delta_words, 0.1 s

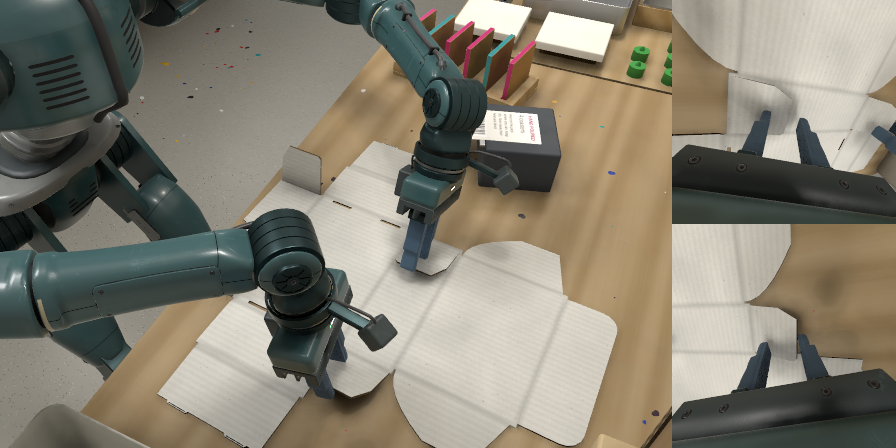R -9 622 381, 18 98 3, -32 8 -94, 37. L 104 632 564, -17 93 -32, -47 -36 -81, 35. Base. Camera 660, 0 71 70, 100 0 0

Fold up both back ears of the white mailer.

R right 6 up 11 away 8 cw 2 tipright 2 close 1 L down 14 near 1 tipaway 0 open 1 B500500500
